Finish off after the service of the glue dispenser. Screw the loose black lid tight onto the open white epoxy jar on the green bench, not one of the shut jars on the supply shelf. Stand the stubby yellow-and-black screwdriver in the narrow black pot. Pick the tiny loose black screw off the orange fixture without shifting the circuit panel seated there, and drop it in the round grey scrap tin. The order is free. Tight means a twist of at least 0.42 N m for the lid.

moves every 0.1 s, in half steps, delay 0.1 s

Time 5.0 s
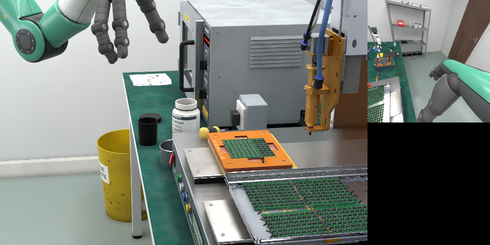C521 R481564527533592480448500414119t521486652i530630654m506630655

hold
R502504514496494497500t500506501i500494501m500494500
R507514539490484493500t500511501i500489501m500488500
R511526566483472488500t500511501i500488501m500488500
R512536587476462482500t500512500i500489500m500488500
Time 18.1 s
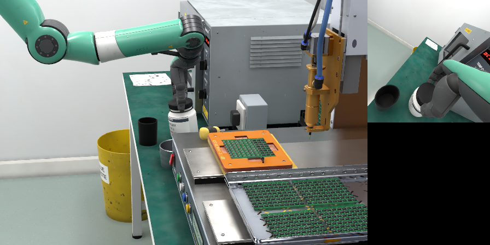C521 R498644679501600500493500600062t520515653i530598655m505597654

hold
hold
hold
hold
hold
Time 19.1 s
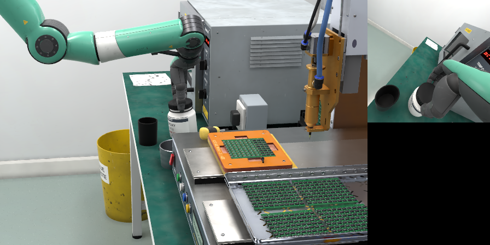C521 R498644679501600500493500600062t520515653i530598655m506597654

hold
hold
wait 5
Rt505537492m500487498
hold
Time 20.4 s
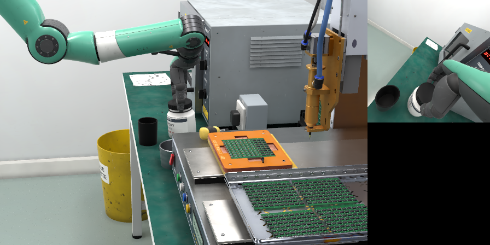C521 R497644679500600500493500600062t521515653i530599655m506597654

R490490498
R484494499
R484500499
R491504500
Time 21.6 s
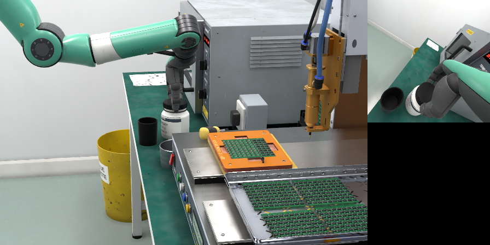C521 R494643678500600500493500600062t522515653i530599655m506597655

R512496501
R510504502
R504512500
R500512500t502537492
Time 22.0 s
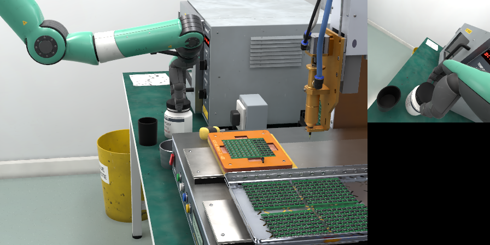C521 R497644679500600500493500600062t522515653i530599655m506597655

hold
hold
R497510499498504501500
R495514498498518501500
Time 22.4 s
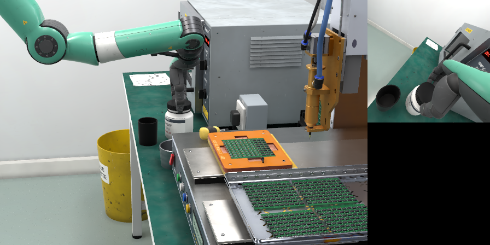C521 R497644679500600501493499600062t522515653i530599655m506597655

R490518498498534501500
R493520499498554501500
R495520498498570501500
R493522499498578501500
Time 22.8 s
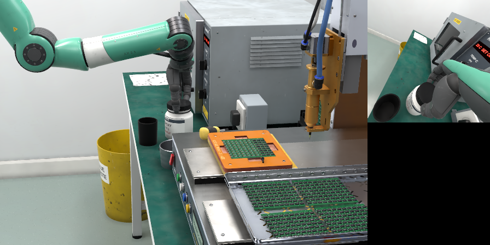C521 R497645679500600500517500598062t520515653i530598654m505597655

R493522499498578501500
R495522498498578501500
R495524498498578501500
R495524498498578501500
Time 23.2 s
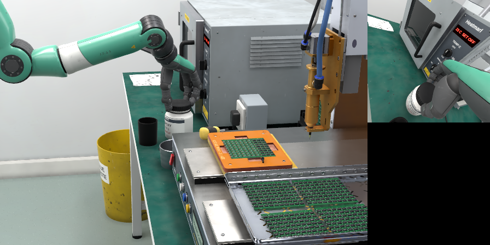C521 R497645679500600501574499567062t520515653i530598654m505597655

R495524498498578501500
R495524498499578503500
R495524498499576503500
R495524498496576502500
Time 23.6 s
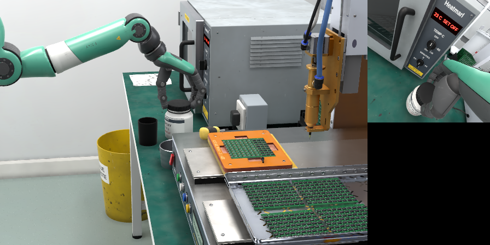C521 R497645679501600501598499522062t520515653i530598654m505597655

R495524498496578502500
R495524498499578503500
R495524498499578503500
R495524498497566504500
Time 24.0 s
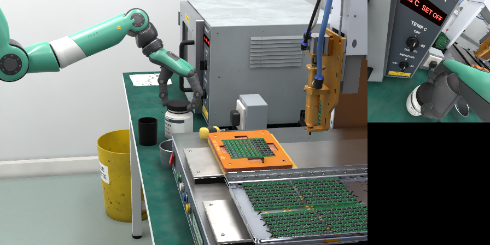C521 R498645679501600501591499458062t519515653i530598654m505597654

R495522498497550504500
R494522496499532503500
hold
hold
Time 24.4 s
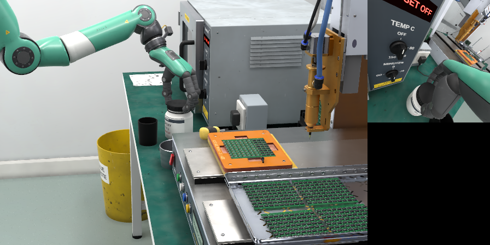C521 R498645679502600501573499431062t519515653i530598654m505597654

R497510499t504534494i500479496m501489497
R497504499t502516499i500490499m500495499
R500502500t500499500i499500500m500499500
Ri499501500m500501500
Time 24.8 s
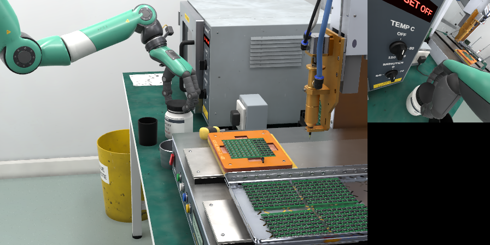C521 R498645679501600500573499431063t520514653i531599654m505597654

Rt500499500i500502500m500502500
Rt500499500i500502500m500502500
R499498503t500497500i500503500m500503500
R503494505501496502500t501492500i500510500m500509500
R503494505500478500500t502495500i500508500
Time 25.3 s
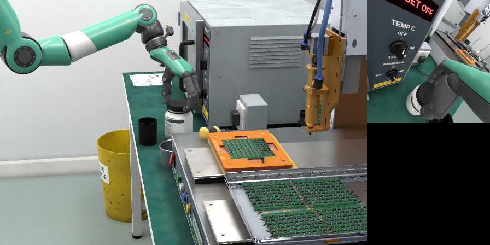C521 R497645679500600500573500431069t519512653i530602654m505600655

R500496500500456500500t502498500i500504500
R496500500500432500500i500499500
R496502500500416500500
R496500497500412500500t500501500
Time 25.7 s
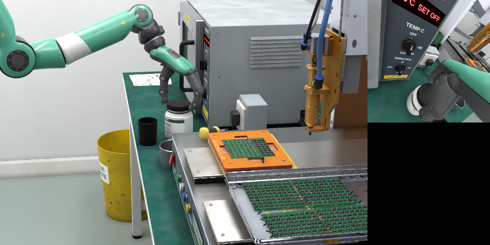C521 R498644680500600500591500458081t521507653i530609655m505608655

R498498496502410499500m500499500
R496500497502410499500
R496500497502412499500
R499498498503412501500
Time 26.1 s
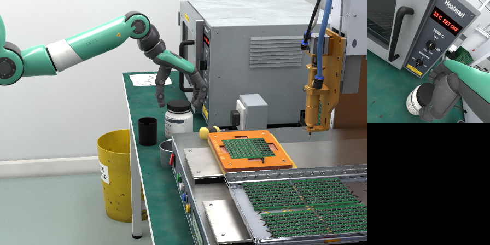C521 R497644679500600499599501516080t521508653i530608655m505608655

R500500496503408501500
R500500496503408501500
R500498496501408502500
R501498497501406502500
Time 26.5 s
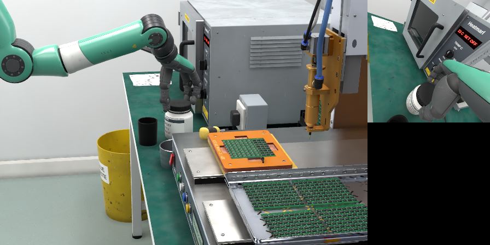C521 R496644679500600499566500575080t521508653i530608655m505608655

R501500497501406502500
R500498496501408502500
R501498497499410503500
R500498500499426503500
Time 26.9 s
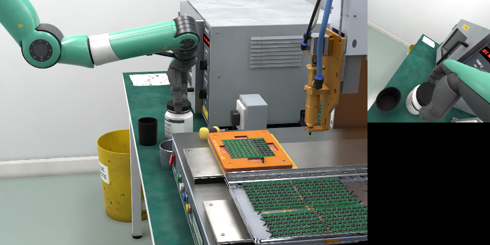C521 R497644678501600500492500600080t521508653i530608655m505608655

R499496503499448503500
R498496501499472503500
hold
hold
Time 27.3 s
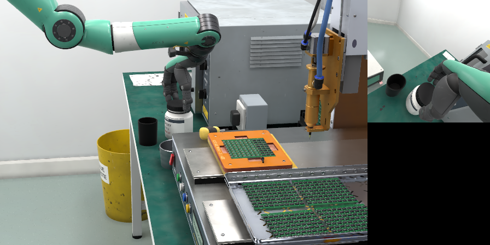C521 R497644678500600500453500588080t521508653i530608655m505608655

hold
Rt500503500i500498500m500498500
Rt500506500i500495500m500495500
Rt500506500i500495500
Rt500506500i500495500m500495500
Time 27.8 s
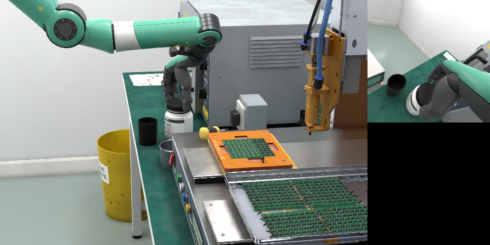C521 R497644678500600500453500588073t521511653i530605655m505604655

Rt500505500i500495500m500495500
Rt500499500i500495500m500495500
R500502500i500499500m500495500
R500508500t501511500i500494500m501497500
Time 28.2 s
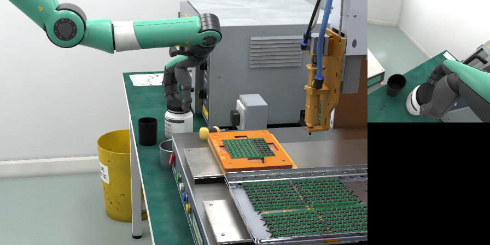C521 R497644678500600500453500588067t521513653i530600655m505600655

R500512500t502526497i500486498m501494498
R500514500t503538493i499478496m501490497
R500518500i499478496m500489497
R498522501t502537492i499477496m500488498
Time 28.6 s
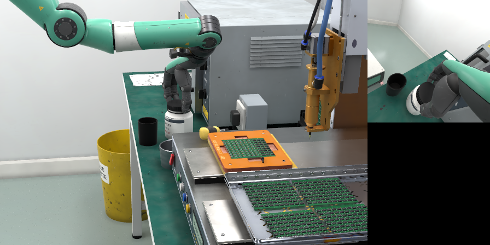C521 R497645678500600500452500588062t522516653i530599654m506599654

R498526501
R498528501
R497530499
R497532499
hold
R496532500498504501500
R493532499498510501500
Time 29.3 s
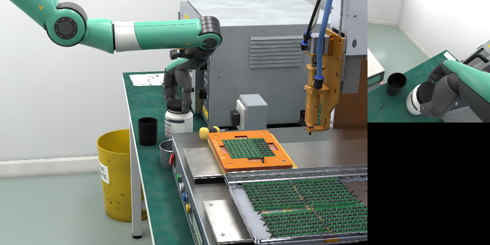C521 R497645678500600500452500588062t522517653i531599654m505598654

R491532500498520501500
R488532499498532501500
R489534501498552501500
R492534502498570501500
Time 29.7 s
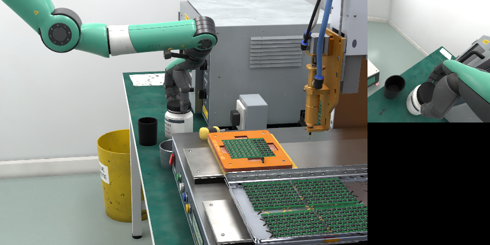C521 R497645678500600500462500592062t521516653i531599654m505598654

R492534502501578502500
R492534502501580502500
R494536501499580503500
R494536501499580503500
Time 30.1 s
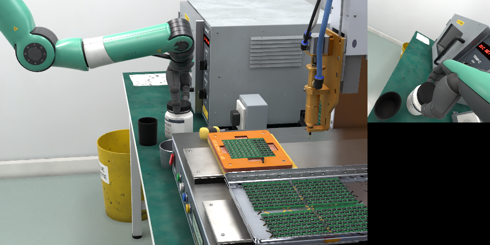C521 R496646679501600501513499599062t519516652i530598654m505598654

R494534501498580501500
R494534501498578501500
R494536501499578503500
R496536500499580503500
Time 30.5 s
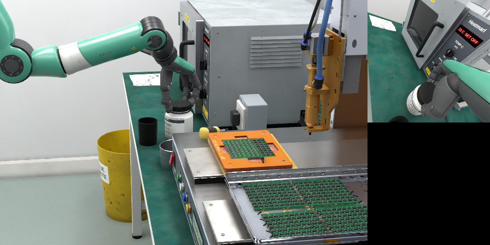C521 R497646679501600500572499569062t519516652i530598654m505598654

R496536500499580503500
R495536498499576503500
R495536498499574503500
R495536498498568501500
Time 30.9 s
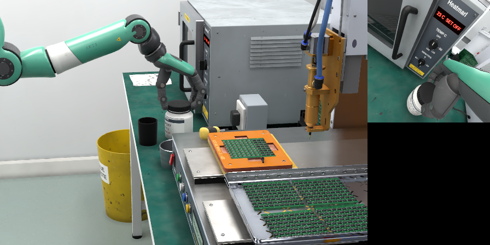C521 R497646679500600501599499517062t519516652i530598654m505598654

R495536498498558501500
R494536496499548503500
R495536494498540505500
R495536494498534505500
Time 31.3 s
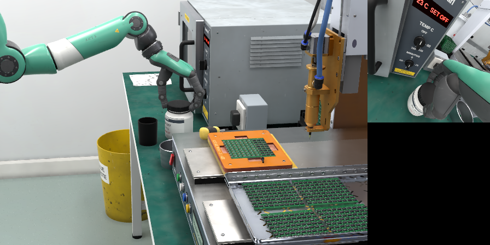C521 R498646680502600501597499474062t513516652i532597654m506599654

R493536494499528503500
R490536493499520503500
hold
hold
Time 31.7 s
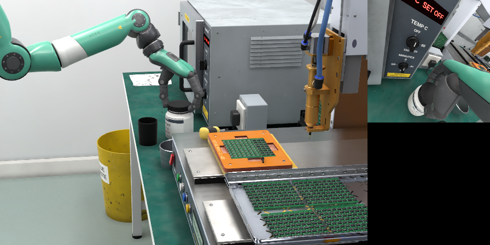C521 R498646680502600500591498458061t511517651i532597654m506600654

R494518496500490504500t510531496i498482498m500488498
R497504499500478504500t504513500i499492500m500495500
R500502500499486503500t498500500i500499500m501500500
Rt496499499i501500500m501501500
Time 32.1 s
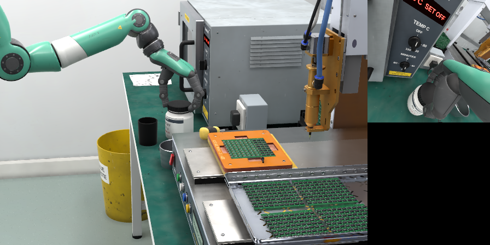C521 R498646679501600500593499464062t514517652i532598654m505600654

R498504501t497499499i500501500m501502500
R497502499t498499500i500502500m500502500
R500498496t500496500i500504500m500504500
R503492492t504493501i499509500m500509500
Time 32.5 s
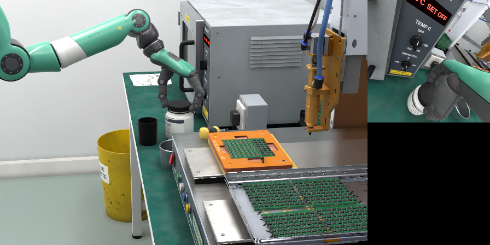C521 R498646679500600500594500467067t511514652i532600654m506602654

R502474495t507494501i498509500m500507500
R501460497t508497501i498504500m500502500
R502460499
R502468499t503500500
